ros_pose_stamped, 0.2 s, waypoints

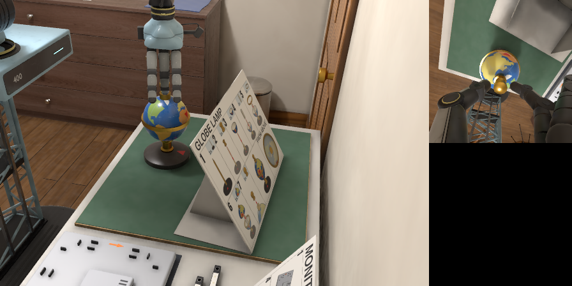R 535 64 260, 0 -1 -100, 30 -95 1, 40, tips 0 -33 176, 30 124 157, 0 31 178, -30 123 159. Base. Camera 874 -937 745, -16 82 -54, 98 21 3
pose: {position: {x: 0.5354, y: 0.0644, z: 0.2596}, orientation: {x: 0.988, y: 0.153, z: -0.001, w: 0.006}}
gripper: {position: 0.0399}
thumb: {thumb_x: 0.0000, thumb_y: -0.0326, thumb_z: 0.1756}
index: {index_x: 0.0303, index_y: 0.1242, index_z: 0.1575}
middle: {middle_x: 0.0000, middle_y: 0.0306, middle_z: 0.1781}
ring: {ring_x: -0.0303, ring_y: 0.1230, ring_z: 0.1586}
base: {forward: 0.0000, left: 0.0000, turn_left: 0.000}

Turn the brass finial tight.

pose: {position: {x: 0.5345, y: 0.0644, z: 0.2596}, orientation: {x: 0.939, y: 0.343, z: 0.001, w: 0.006}}
gripper: {position: 0.0404}
thumb: {thumb_x: 0.0000, thumb_y: -0.0329, thumb_z: 0.1755}
index: {index_x: 0.0303, index_y: 0.1236, index_z: 0.1581}
middle: {middle_x: 0.0000, middle_y: 0.0309, middle_z: 0.1776}
ring: {ring_x: -0.0303, ring_y: 0.1250, ring_z: 0.1569}
